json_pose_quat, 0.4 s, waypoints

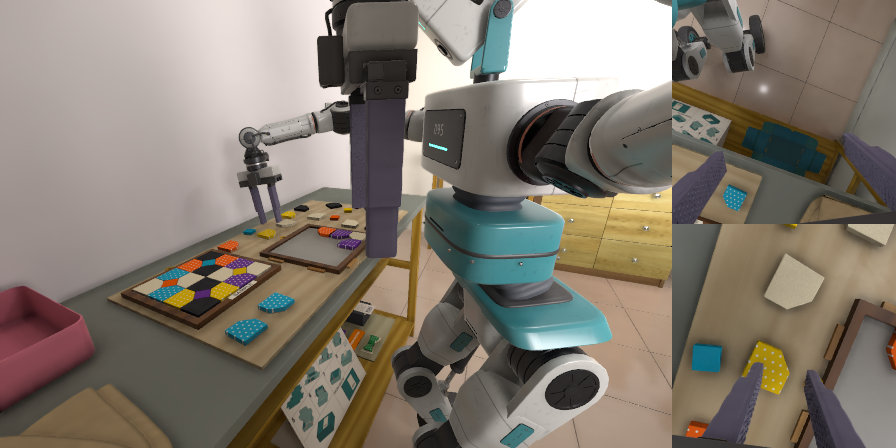R 557 -337 866, -15 5 -99, -94 30 16, 46. L 322 299 1081, 0 0 -100, 0 100 0, 128. Base. Camera 361 590 1180, -2 -94 -34, -100 3 -4
{"right": {"position": [0.557, -0.337, 0.866], "rotation": [0.044, 0.589, -0.804, -0.066], "gripper": 0.046}, "left": {"position": [0.322, 0.299, 1.081], "rotation": [0.001, -0.001, 1.000, 0.000], "gripper": 0.128}, "base": [0.000, 0.000, 0.000]}

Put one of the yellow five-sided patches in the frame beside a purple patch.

{"right": {"position": [0.578, -0.341, 0.856], "rotation": [0.038, 0.460, -0.884, -0.076]}, "left": {"position": [0.321, 0.299, 1.081]}}
